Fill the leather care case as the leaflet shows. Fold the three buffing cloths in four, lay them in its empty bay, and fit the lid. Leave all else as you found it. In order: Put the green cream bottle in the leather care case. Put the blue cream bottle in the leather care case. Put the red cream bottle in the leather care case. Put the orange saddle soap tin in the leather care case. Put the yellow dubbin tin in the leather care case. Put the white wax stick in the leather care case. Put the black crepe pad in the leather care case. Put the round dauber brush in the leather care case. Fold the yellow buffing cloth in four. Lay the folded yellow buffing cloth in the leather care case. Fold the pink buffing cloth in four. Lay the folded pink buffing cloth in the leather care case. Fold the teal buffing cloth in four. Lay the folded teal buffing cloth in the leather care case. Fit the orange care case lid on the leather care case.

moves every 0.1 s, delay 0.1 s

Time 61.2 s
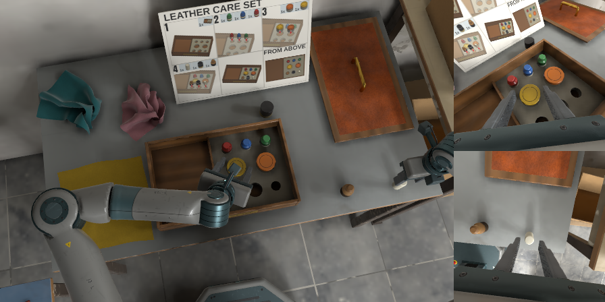C573 R630795319500600500599500517046e681740252 L511794329522577559594500465068e412736284

L473460486497506503497
L459474485495510505500
L448487484494513507500
L440495484493515508500
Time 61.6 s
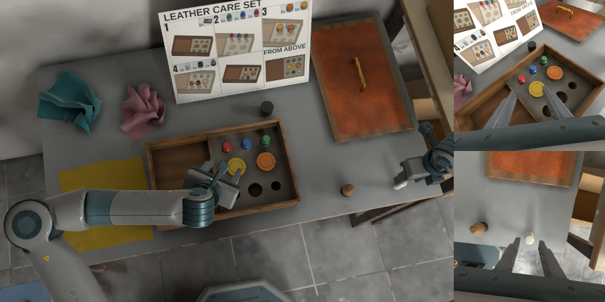C573 R630795319500600500599500517046e681740252 L502784325523580555591503458065e405728278

L437499484493516509496e450497456
L436499484493516509500
L435499483493516509500
L435500483492516509500
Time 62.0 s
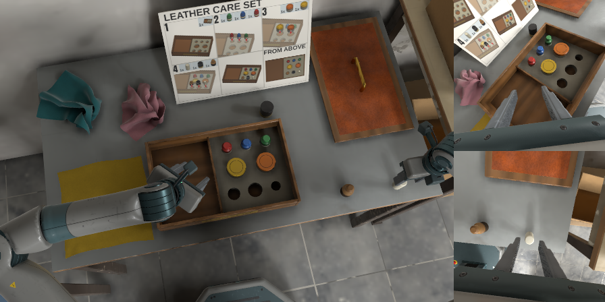C573 R630795319500600500599500517046e681740252 L481784320524587544581507442061e388727263

L434500484492516509495
L434500484493516509500
L434499484493516509500e474505462
L434499483493516510500e478503465
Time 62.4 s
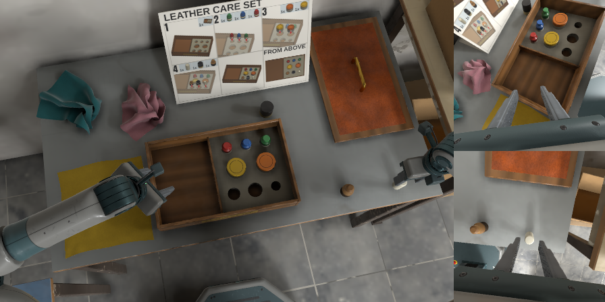C573 R630795319500600500599500517046e681740252 L457784314522593530566509425056e373730245

L434499483493516510496e482502468
L434500483493516510500e484503470
L434500484493516509500
L434499484493516509500
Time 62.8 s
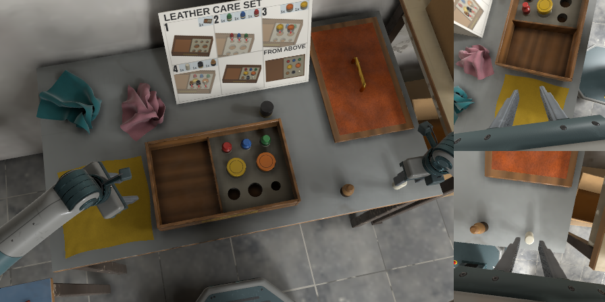C573 R630795319500600500599500517046e681740252 L435784308516597519550508414052e367731233

L433499484492516510496
L433499484492516510500
L434499484493515510500
L438499485494514509500e494502484
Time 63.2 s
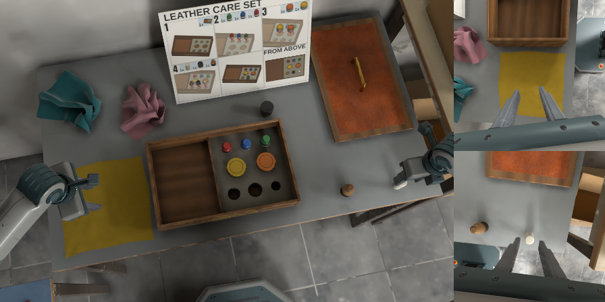C573 R630795319500600500599500517046e681740252 L415784303510599509534505406048e364733227

L444499487494513509500e496499488
L455498490495511507500
L466498492496508506497
L479499495
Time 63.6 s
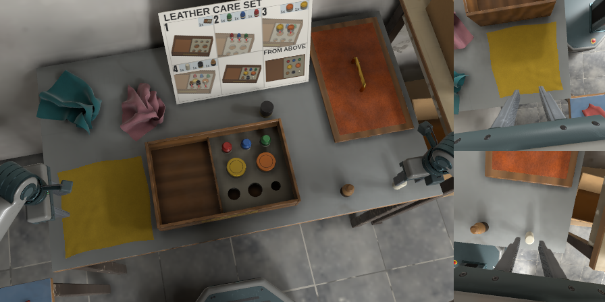C573 R630795319500600500599500517046e681740252 L396783299502600501519500402045e362734221

hold
L497499499500501501500
L499499499
hold
hold
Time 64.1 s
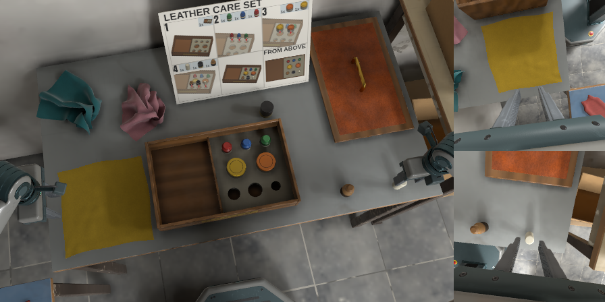C573 R630795319500600500599500517046e681740252 L393783298500600500517500401045e362734221

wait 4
L501499500
hold
hold
hold
R500512499500500500497
R500525499500500500497
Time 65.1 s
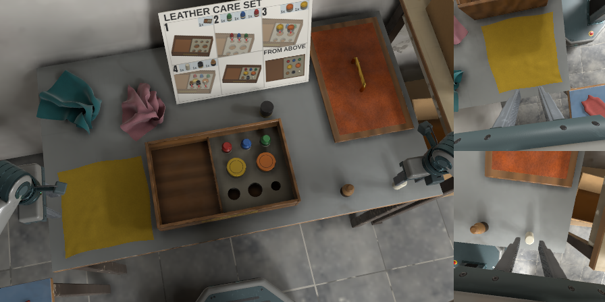C573 R630795319500600500599500517046e681740252 L394783298500600500517500401045e362734221

R501534499
R500532499
R500521499
R500510499
